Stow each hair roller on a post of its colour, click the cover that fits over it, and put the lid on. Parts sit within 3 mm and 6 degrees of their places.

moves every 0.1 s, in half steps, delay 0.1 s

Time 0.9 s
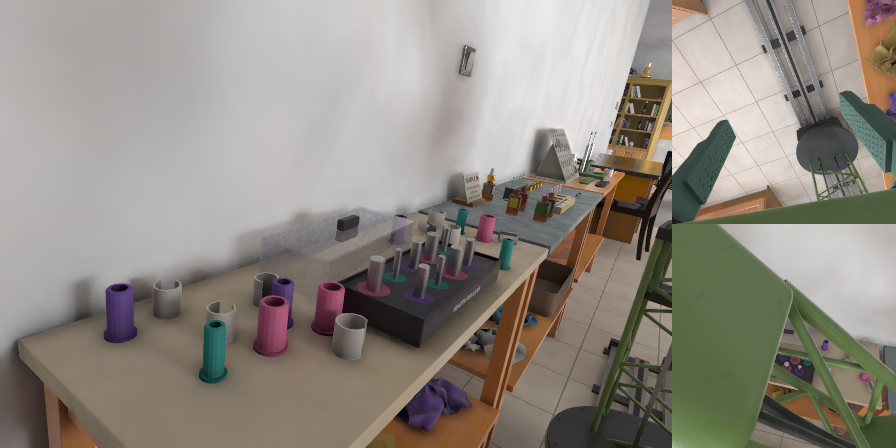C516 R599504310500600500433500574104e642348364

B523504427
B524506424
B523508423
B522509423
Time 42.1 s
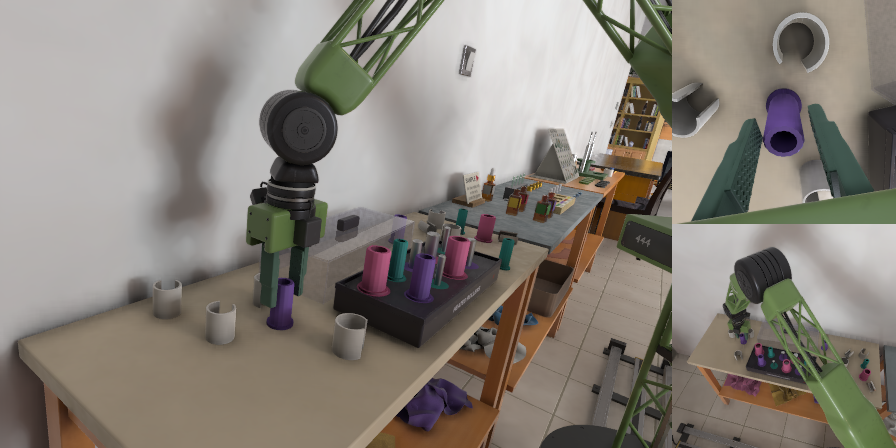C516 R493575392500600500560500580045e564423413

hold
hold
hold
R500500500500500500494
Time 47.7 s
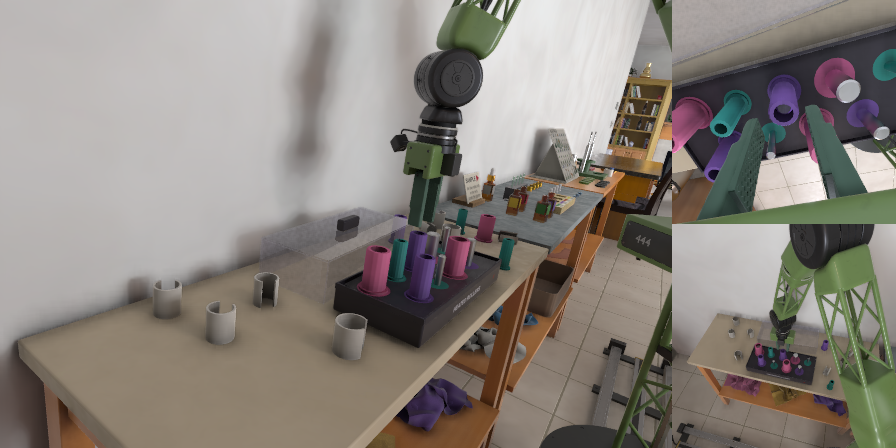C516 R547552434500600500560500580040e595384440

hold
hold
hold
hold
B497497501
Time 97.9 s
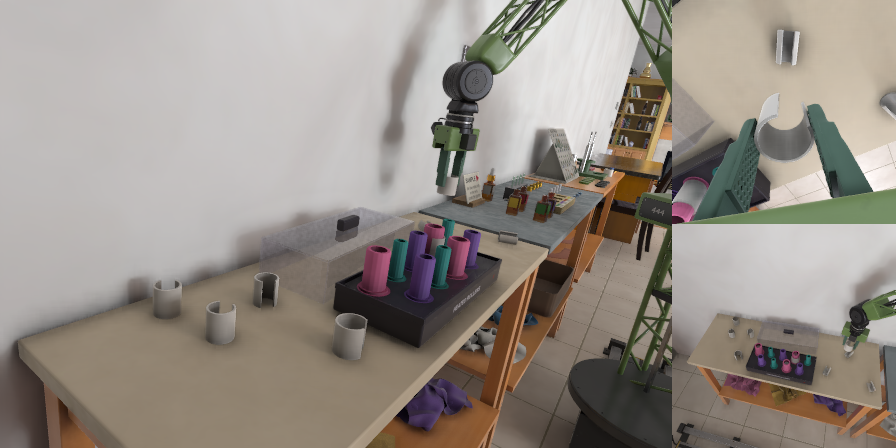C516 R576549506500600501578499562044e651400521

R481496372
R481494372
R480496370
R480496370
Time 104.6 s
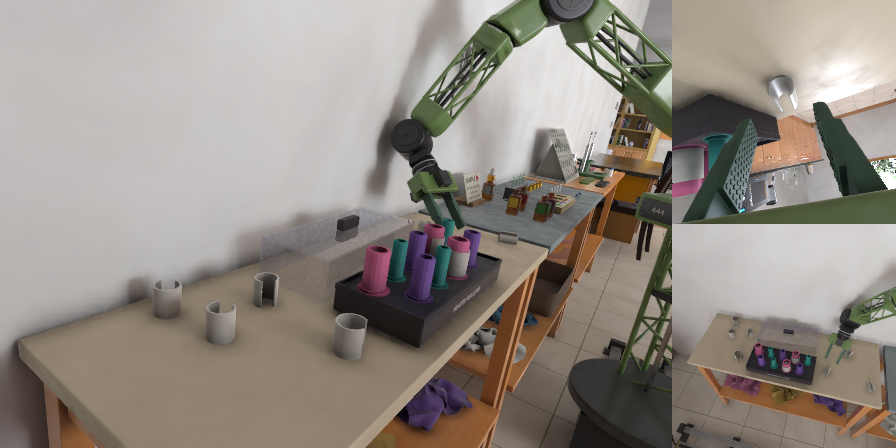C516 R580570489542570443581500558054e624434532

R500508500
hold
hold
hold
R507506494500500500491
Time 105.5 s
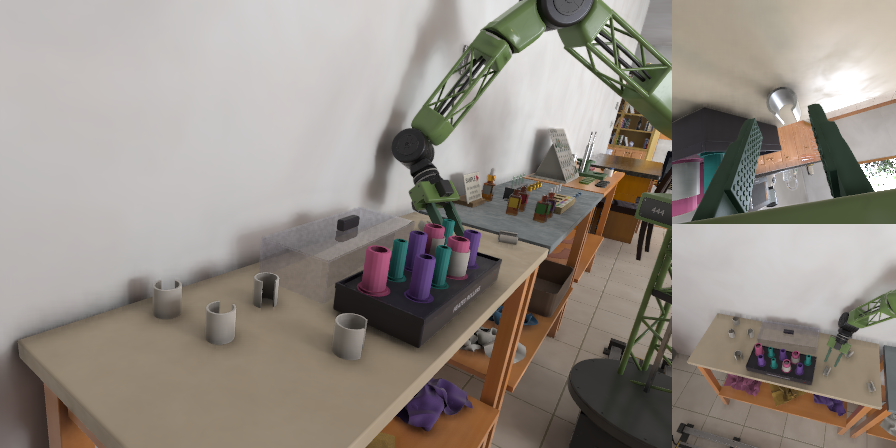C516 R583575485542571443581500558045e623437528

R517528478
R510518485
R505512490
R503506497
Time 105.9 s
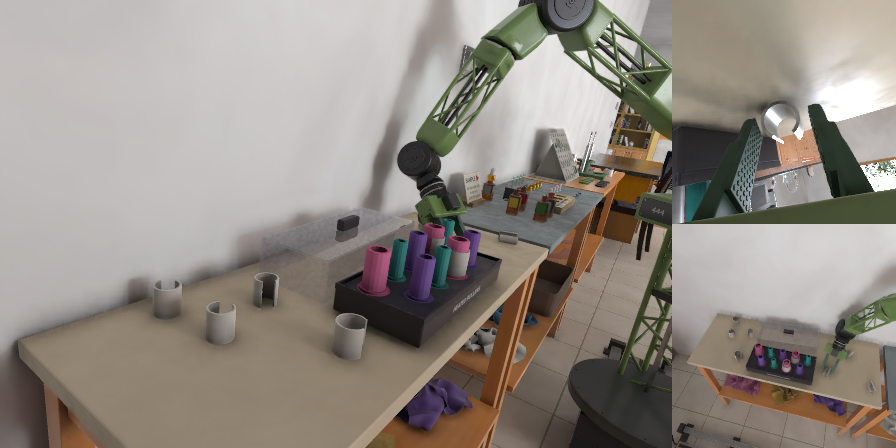C516 R586581481542571443581500558045e622440525

hold
hold
hold
R500500500500500500475
hold
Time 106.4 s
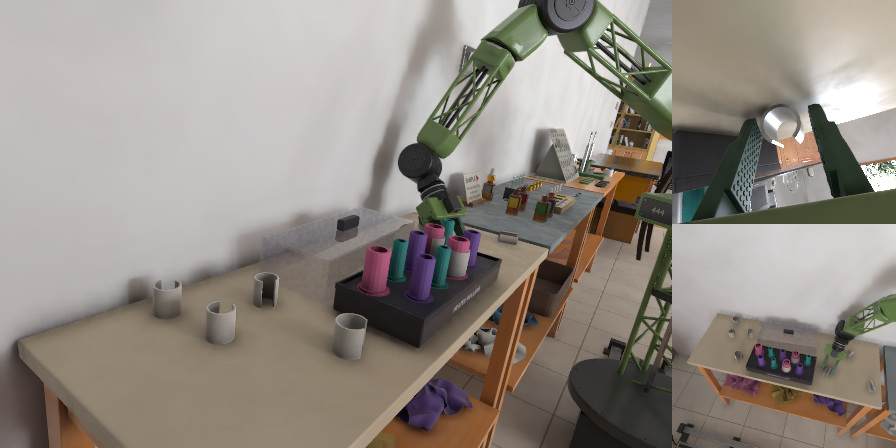C516 R586581480541571443581500558045e622439525

hold
hold
hold
hold
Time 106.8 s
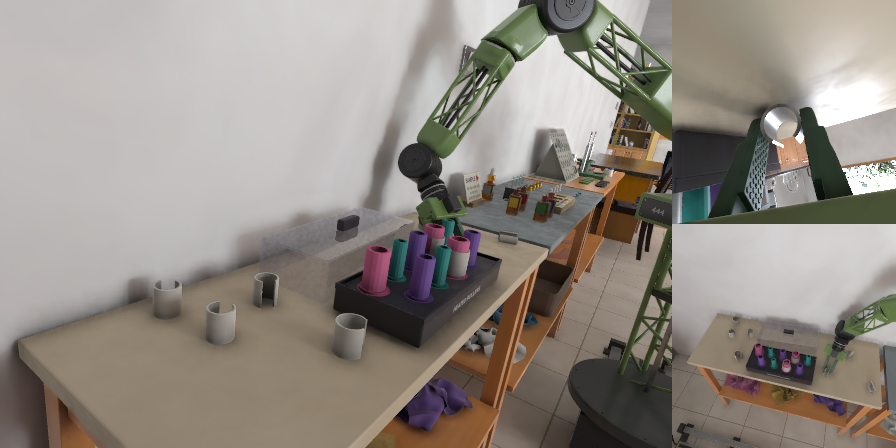C516 R586581480541571443581500558030e622439525

R500498500
R500488500
R500470500
R500444500503498503500
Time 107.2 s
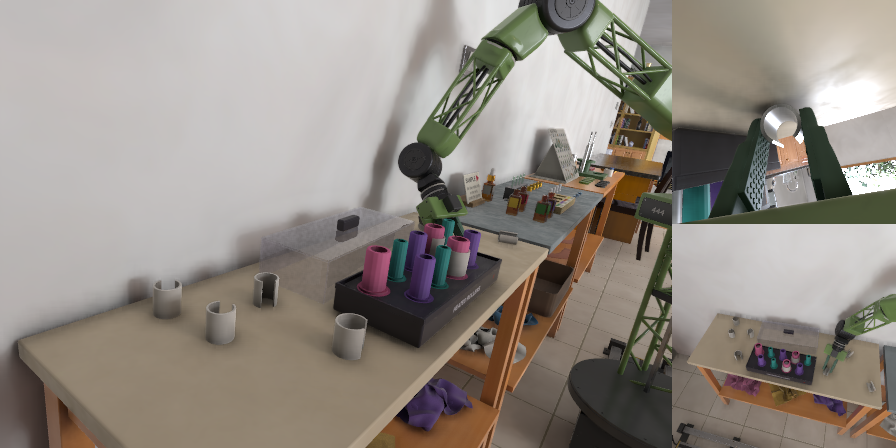C516 R586579480541571443581500558029e623437525

R498422501509498508500
R497414503519500515500
R492418502527500521500
R487428491532498524500
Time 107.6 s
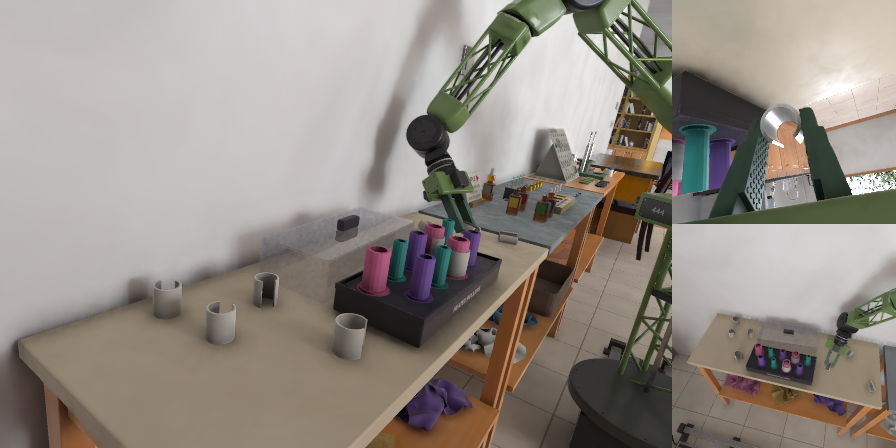C516 R585563481535579450581501559029e635419523

R483440478533498526500
R477454463533500526500
R472464454533500526500
R470478448535498525500
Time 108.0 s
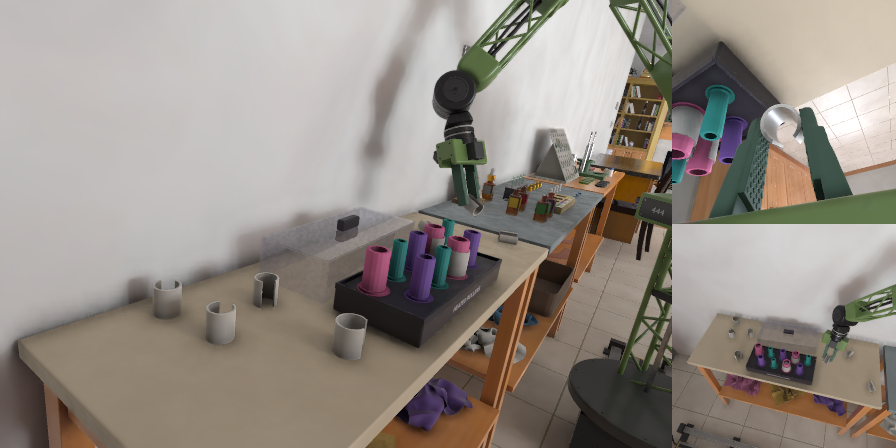C516 R581550475519594472580501559029e647407511

R469486445535498525500
R468494441533498526500
R468498441533500526500
R468500441533500526500
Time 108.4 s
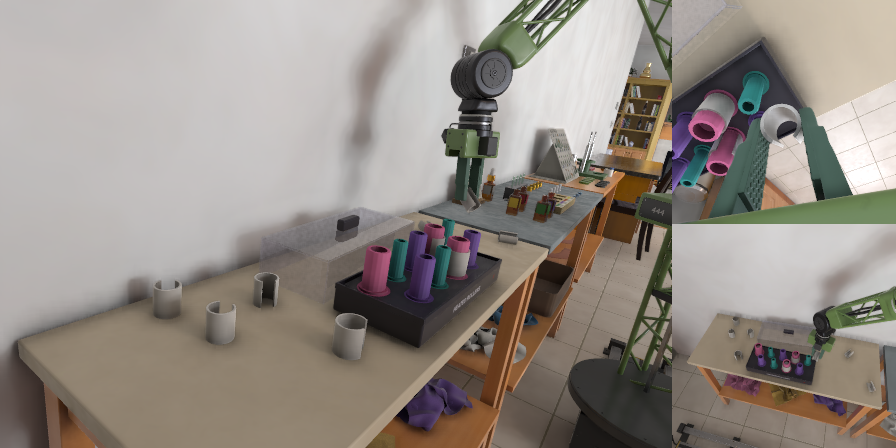C516 R574547463502600497580501561029e653406495

R468502441533498526500
R466500441533498526500
R466498441533500526500
R468498441533500526500
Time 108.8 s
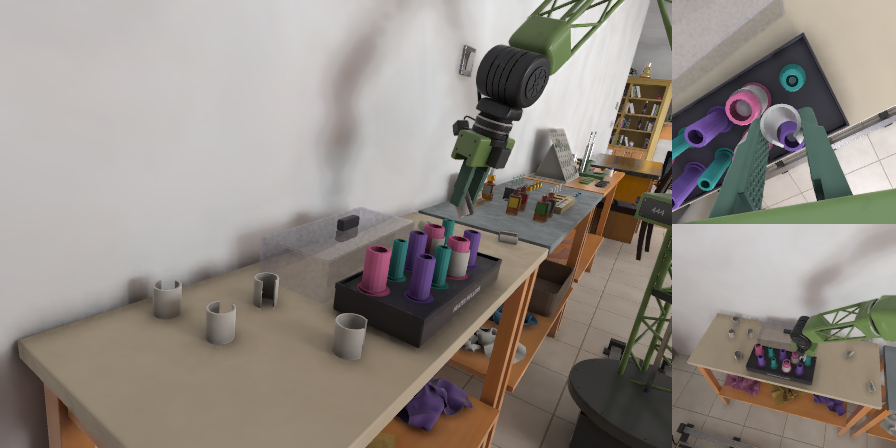C516 R567547450483596521579501561029e656413478

R467500439533498526500
R468498441533498526500
R468498441533500526500
R469500438530500523500
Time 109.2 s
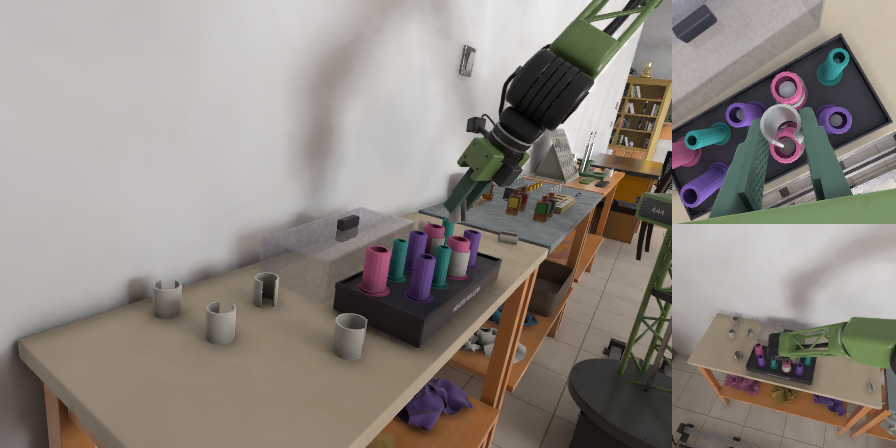C516 R560546437466584542578501562029e657424461

R471504438527498519500
R475508443519500513500
R481514451511500507500
R487516470
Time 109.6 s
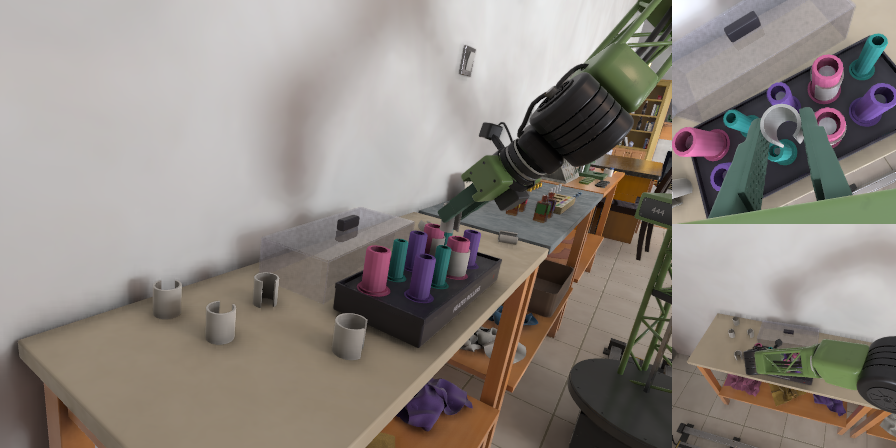C516 R554546424457572555578500562029e656438449

R494514485
R498508494
hold
hold
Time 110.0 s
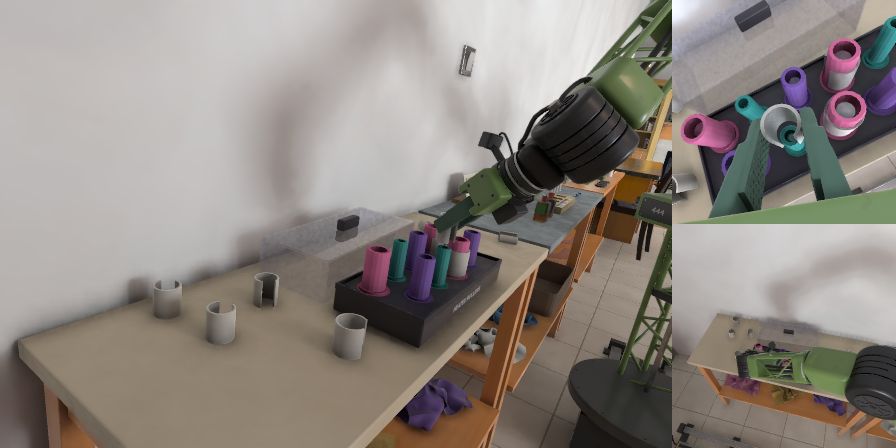C516 R552549421456571555578500562029e655441447

hold
R500506500
R498512501
R498516501
R500520500
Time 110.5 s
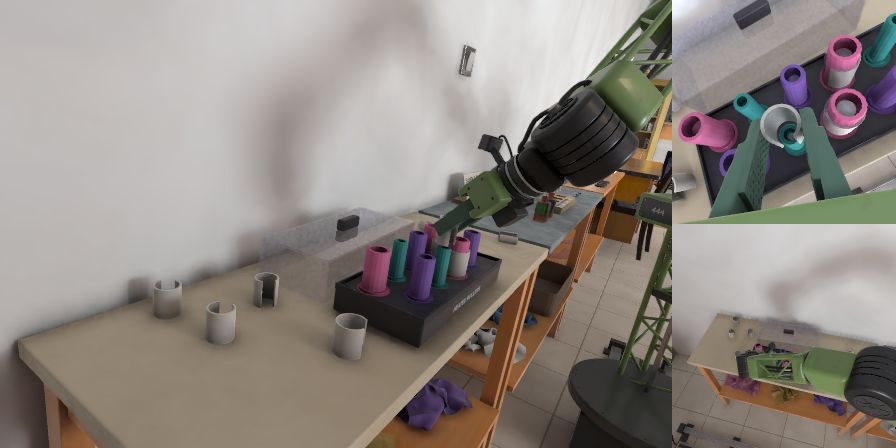C516 R552550421456571555578500562029e655442447

R502530499
R500540500
R500550500
R500554500
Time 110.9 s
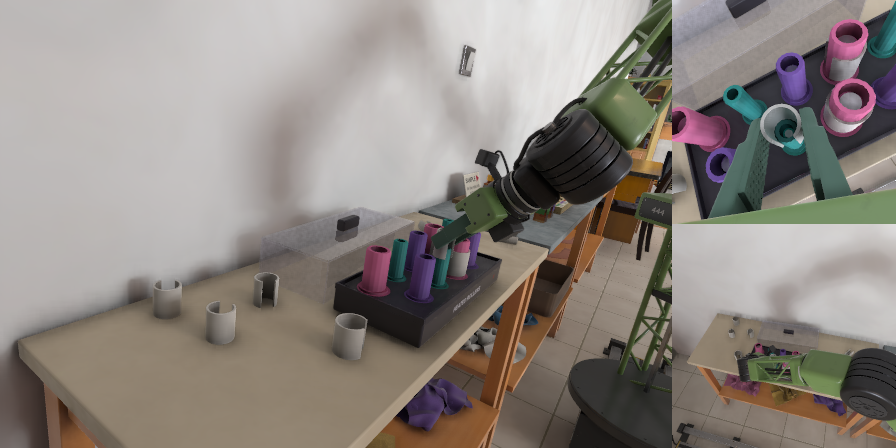C516 R552558421456571555578500562029e653447445

R500546500
R500530500
R500522500
R500524500
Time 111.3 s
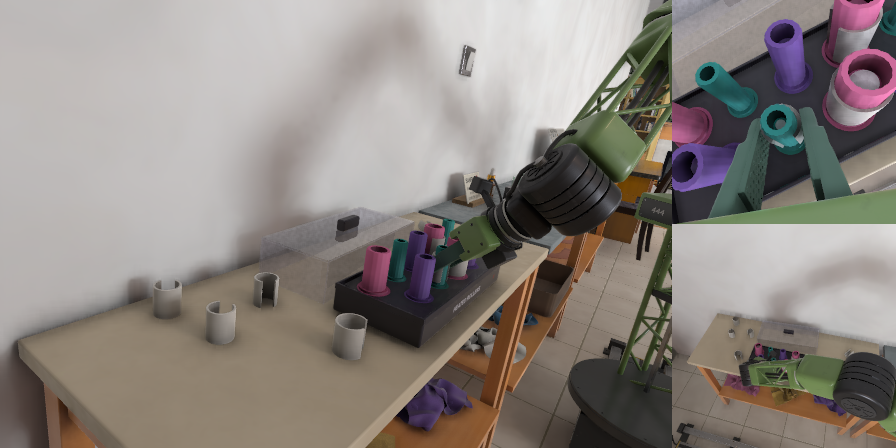C516 R552566420456571555578500563030e651452444

R498526501
R498530501
R499530502
hold
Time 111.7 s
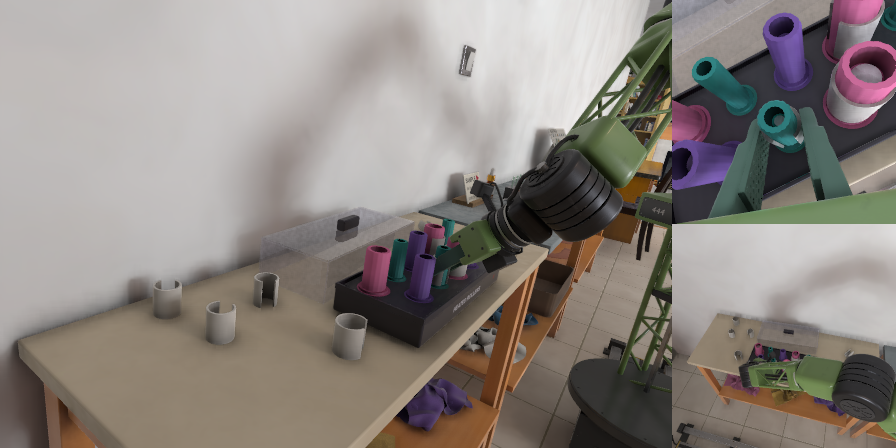C516 R552567420455570556578500562029e651453444

hold
R499518502
R499506502
R499504502
hold
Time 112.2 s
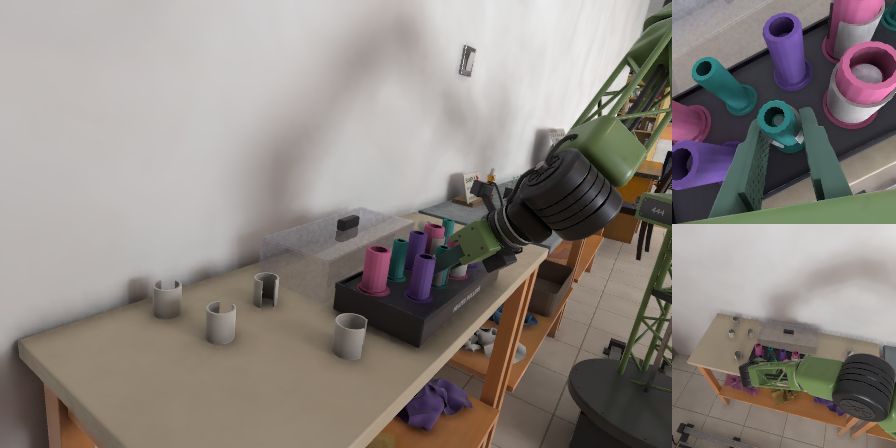C516 R552567420456571555578500562029e651452444

hold
R500500500
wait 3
R500500500500500500515
hold
hold
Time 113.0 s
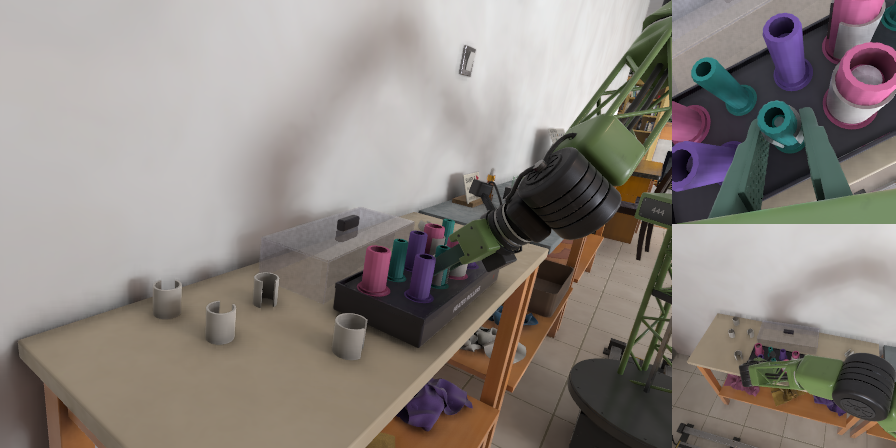C516 R552567420456571555578500562035e651452444

hold
R500496500
R500484500
R499462502
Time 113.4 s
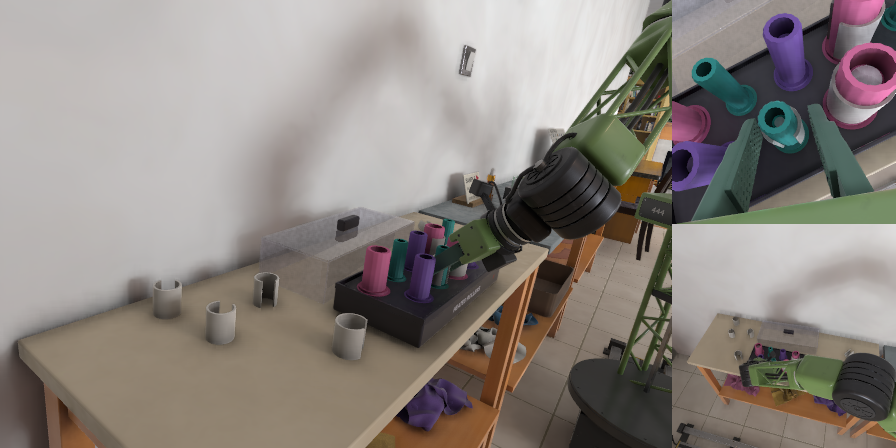C516 R552566420456571555578500562045e652451444

R499432502
R501410512
R510410541500502500500
R516428575500504500500
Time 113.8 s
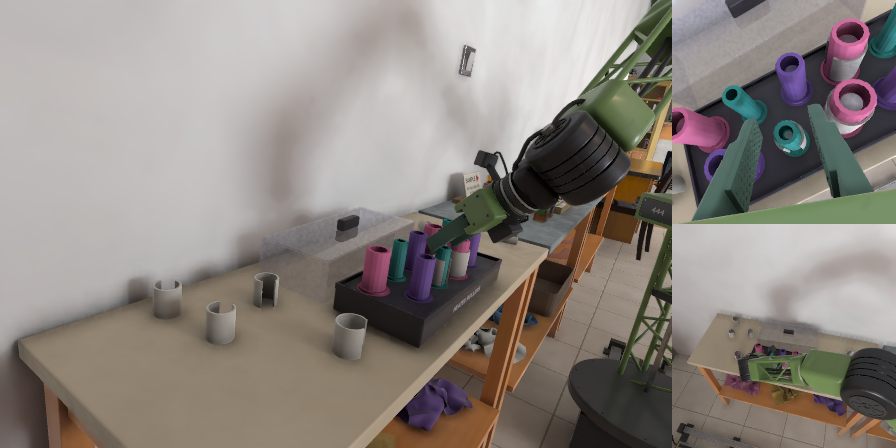C516 R553550423456571555578500562045e655438449

R523462606500508500500
R528490623500512500500
R529504627500512500500
R530508629500514500500
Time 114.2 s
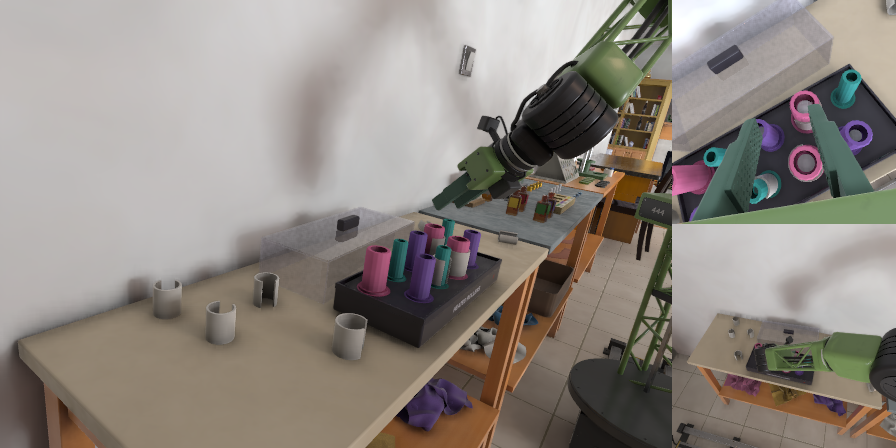C516 R558543446459571558582501557045e656423463

R530512629499514498500
R528512629499514498500
R530510629502514499500
R529510627500514500500
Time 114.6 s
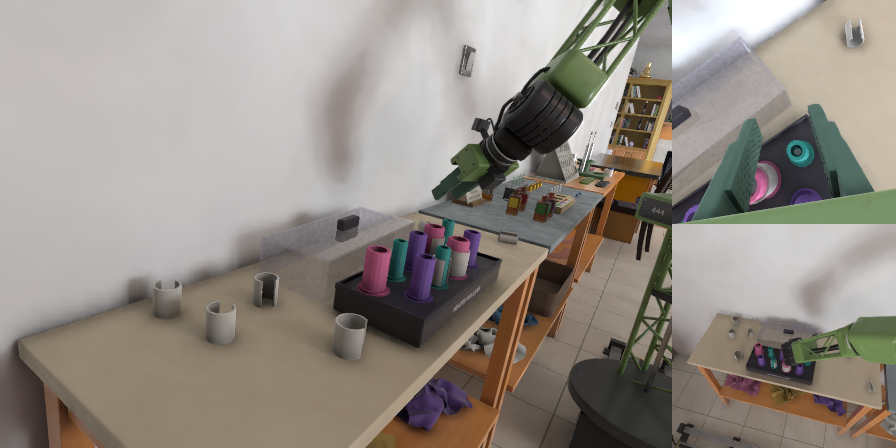C516 R565546475465571561587501549045e654415477

R529512627500514500500
R529518627499514498500
R529534621501514498500
R525552605502514499500
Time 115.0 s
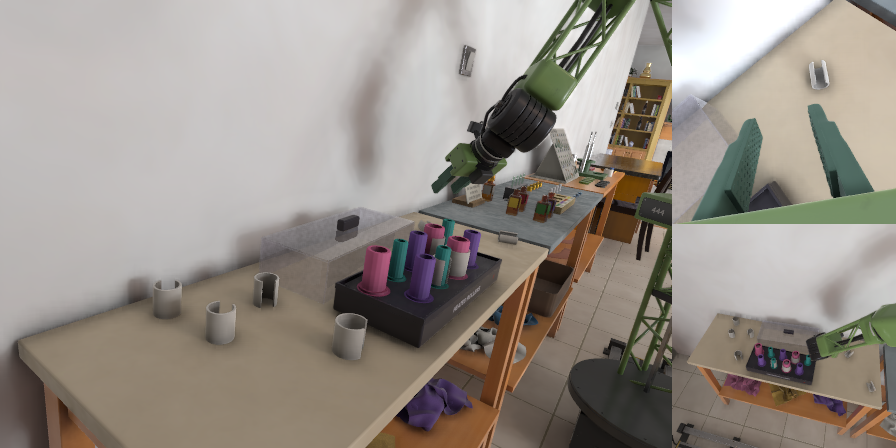C516 R572549503472571564592500540045e651411491

R518570576500512500500
R512576549500508500500
R505570524
R502556508
